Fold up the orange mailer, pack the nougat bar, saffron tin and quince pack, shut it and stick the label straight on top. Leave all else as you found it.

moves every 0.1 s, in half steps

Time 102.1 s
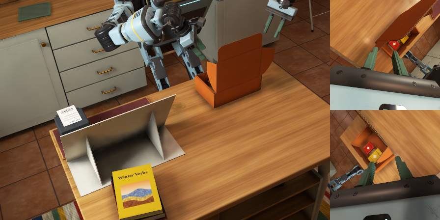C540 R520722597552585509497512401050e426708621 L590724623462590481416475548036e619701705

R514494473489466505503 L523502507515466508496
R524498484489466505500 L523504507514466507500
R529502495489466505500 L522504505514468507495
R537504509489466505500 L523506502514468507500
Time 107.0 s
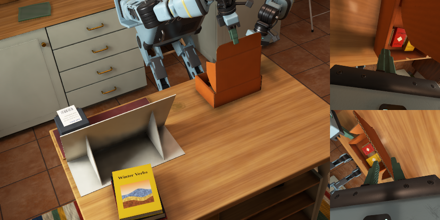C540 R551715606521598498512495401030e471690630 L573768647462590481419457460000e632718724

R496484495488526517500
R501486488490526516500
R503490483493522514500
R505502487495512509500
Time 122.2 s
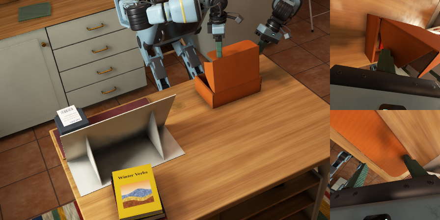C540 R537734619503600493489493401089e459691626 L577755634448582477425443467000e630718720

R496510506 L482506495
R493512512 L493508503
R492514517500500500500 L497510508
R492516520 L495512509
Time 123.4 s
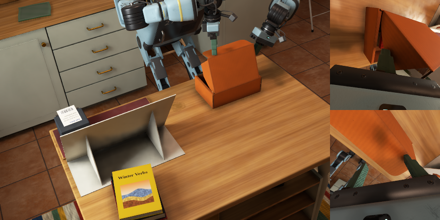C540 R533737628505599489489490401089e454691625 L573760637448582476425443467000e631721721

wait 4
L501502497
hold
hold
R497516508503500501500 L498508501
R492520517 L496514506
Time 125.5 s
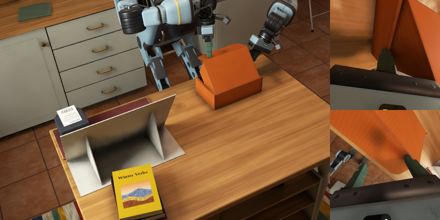C540 R529745637506599487489487401091e451693624 L572773643448582476425443467000e633726726

L502518499
hold
hold
R495512504500496500500
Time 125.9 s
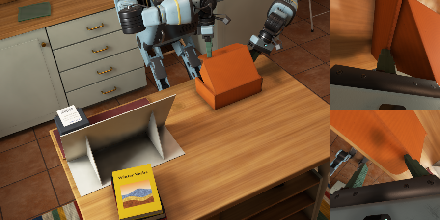C540 R529746637506599487489488401091e451694624 L572773643447581475425442468000e633726727

R491522513500492500500
R489532519e492506497
R490536520503498501500
R491538518
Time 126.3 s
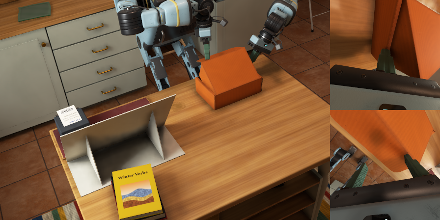C540 R526751642506599487492487401091e450695623 L572773643447581475425442468000e633726727

R493534514
R499506503503500501500
R505474491506500504500
R510454480508500503500
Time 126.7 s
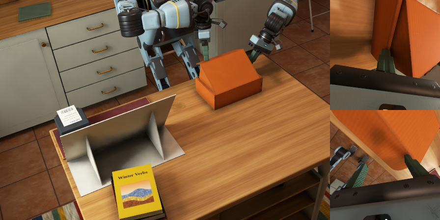C540 R526752643505599489492489401091e450696623 L572773643447581475425442468000e633726727

R515446471508500503497
R521450459506500504500
R527456450505500502500
R529460444e520482508
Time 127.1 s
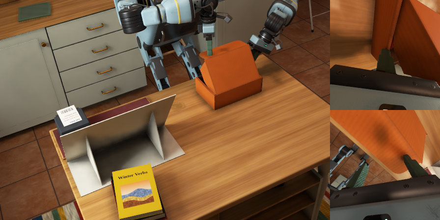C540 R530740635503600494492494400088e452693624 L572773643447581475425442468000e633726727

R529462444503500501500
R526468452
R519478465
R510488480500500500500
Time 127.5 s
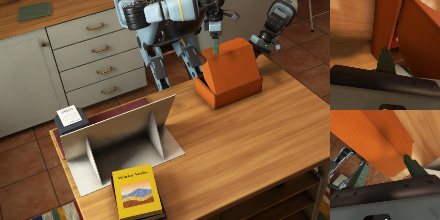C540 R535733625503600495492496400088e457690625 L572773643447581475425442468000e633726727

R505496491
hold
hold
L500522500
L500526500
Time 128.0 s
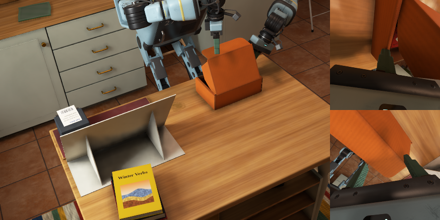C540 R535733624502600495492495400088e457690626 L572773643447581475426441468000e633726727

L502528499
L502528499505500497500
hold
hold
R504514494
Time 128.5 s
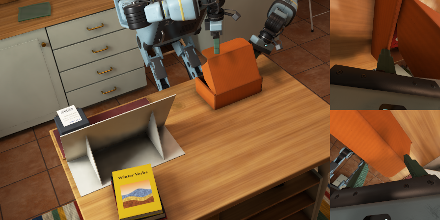C540 R535733624503600495492495400088e457690626 L572773643447581475426441468000e633726727

R504526489501498502500
R506534488
R506534490500500500503
R504536489499500498500
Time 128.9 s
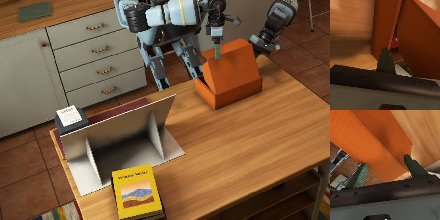C540 R536739623502600495493496400092e458694625 L572773643447581475426441468000e633726727

R505538487497500499500
R507540488492500497500
R511540490486500493491e496506497
R508536498482500491500e488502497
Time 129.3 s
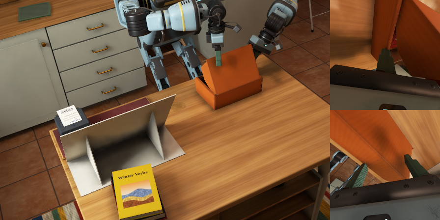C540 R537747621505599490493490401085e457697624 L572773643447581475426441468000e633726727

R504530503480500490500e483500497
R504518503486500493500
hold
hold
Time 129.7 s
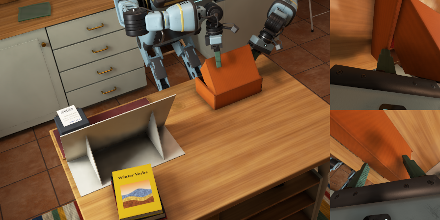C540 R537750622510597480493480402083e455697623 L572773643447581475426441468000e633727727

R503504496500502500488
hold
hold
R503502496
hold
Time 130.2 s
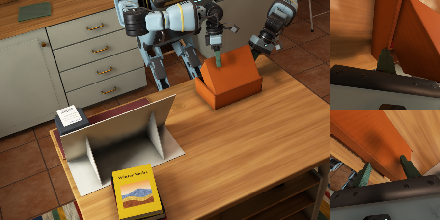C540 R537750622509597480492480402071e455697623 L572773643447581475426441468000e633727727

hold
R499520507491500495500
R492538517482500491497
R492550520480500490500
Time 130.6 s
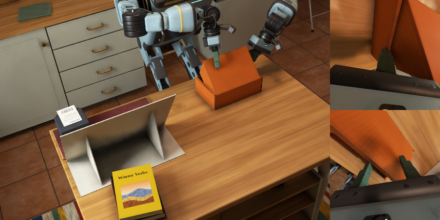C540 R536755625514595471491472404069e453697623 L572773643447581475426441468000e633727727

R492554517484500490500
R493550512502500499500
R494542507520502510503
R493534503531502514500
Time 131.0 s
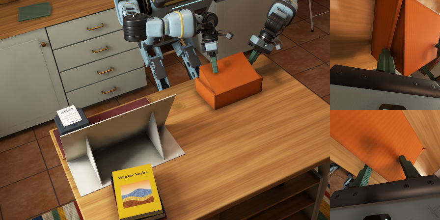C540 R534764629512596475492476403073e453702622 L572773643447581475426441468000e633727727

R490526502534502515518e502520495
R488530503532502516500e505520497
R492532506528500513505e505524497
R494534507522500509500e505526497
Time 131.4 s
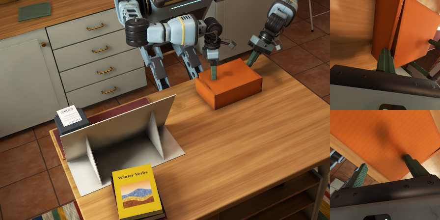C540 R532769630502600496494496400092e455706621 L572774643447581475426441468000e633726727

R497528504513502505500
R498520501
R499508498503500501500
hold
hold
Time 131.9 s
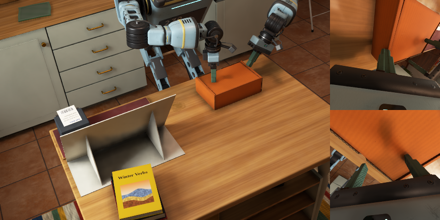C540 R532772630500600499493499400092e455709621 L572774643447581475426441468000e633727727

hold
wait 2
R499482498503496501500
R493458494503492501494 L500520500506500495500
R468448480500486500500 L500504500509498487500
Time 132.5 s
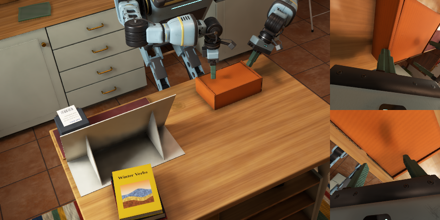C540 R530766630500600500498500400086e454707621 L572774643448582476425443467000e633726727

R439454465500482500496 L500484500514496478515
R419462456502482499500e416480500 L498458501514496478500e491450471
R410470454501482502496 L498440505508496480530
R409474457500482500500 L499450512
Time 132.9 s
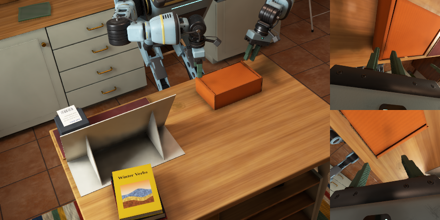C540 R512758620500600500512500401078e437703621 L572764644462590481418457461030e631717722

R408478460498484501495 L499466512503498496500
R405482468496486500500 L499482507
R402486476495486498496e401500525 L499494503
R399488484493486499500e400502532
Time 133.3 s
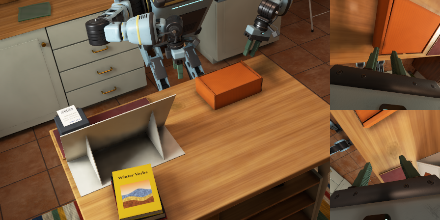C540 R491754613502600496523496403069e415703625 L572761645462591482418458460030e631715722

R398492491490488498495e402506540
R399494497489490496500
R399496501489490496496 L500500500
R398498504489490496500
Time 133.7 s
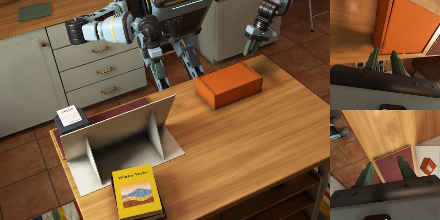C540 R468753613505599488531487406060e393707636 L572761645462591482418458460030e631715722

R398498504489492496495
R397498502488492497500
R397498502488492497496
R399498501488492497500
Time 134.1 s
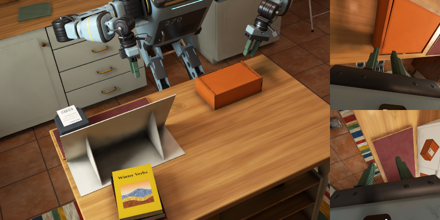C540 R445752614509597479536477410051e373713655 L572761645462591482418458460030e631715722

R399498501487490495495
R400500499483492492500
R400502494478494491496e455546625
R404504490472496487500e468554628
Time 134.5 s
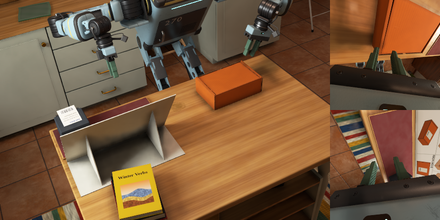C540 R423752613517592465539461417042e361722681 L572761645462591482418458460030e631715722

R412504487469498486497e483554619
R421504487469498486500e494552609
R429504485466500485497e503548600
R431506484466500485500e512550590
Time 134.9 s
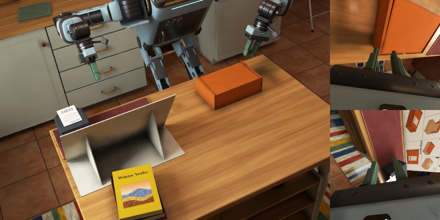C540 R405753610527578444534438430036e359733705 L572761645462591482418458460030e631715722

R431504484468500484497
R430506482467500482500e518532567
R429508481467500482500e516520557
R424508479468500484500e513518542
